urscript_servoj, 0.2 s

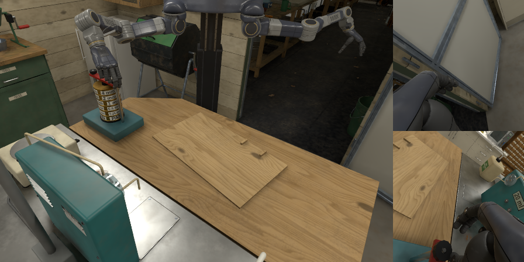R joints 47 93 -57 37 93 -87 -47, 629 -404 1139, 0 0 -100, 78 62 0, 38, tips 9 23 123, 24 76 125, 6 76 126, -10 40 66, -22 39 60. L joints 84 91 77 38 -53 -74 -49, 6 854 1069, 0 0 -100, -27 -96 0, 96, tips 15 12 123, 21 -106 124, 4 -106 125, -13 -107 122, -28 -104 102. Torso joints 605. Base. Camera 1525 -70 1593, -79 0 -61, -2 100 2
servoj([0.8125, 1.6181, -1.0013, 0.6492, 1.6197, -1.5116, -0.8288]) # right
rq_move(153) # right
set_thumb([0.009, 0.023, 0.123]) # right
set_index([0.024, 0.076, 0.125]) # right
set_middle([0.006, 0.076, 0.126]) # right
set_ring([-0.010, 0.040, 0.066]) # right
set_little([-0.022, 0.039, 0.060]) # right
servoj([1.4688, 1.5885, 1.3435, 0.6602, -0.9232, -1.2830, -0.8530]) # left
rq_move(0) # left
set_thumb([0.015, 0.012, 0.123]) # left
set_index([0.021, -0.106, 0.124]) # left
set_middle([0.004, -0.106, 0.125]) # left
set_ring([-0.013, -0.107, 0.122]) # left
set_little([-0.028, -0.104, 0.102]) # left
set_torso([0.605])
set_base([0.000, 0.000, 0.0000])

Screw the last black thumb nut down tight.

servoj([0.8833, 1.6062, -1.0341, 0.7760, 1.6610, -1.5045, -0.7691]) # right
rq_move(139) # right
set_thumb([0.011, 0.017, 0.124]) # right
set_little([-0.021, 0.039, 0.060]) # right
servoj([1.4724, 1.5905, 1.3431, 0.6547, -0.9240, -1.2833, -0.8506]) # left
set_torso([0.604])
set_base([0.000, 0.000, 0.0002])
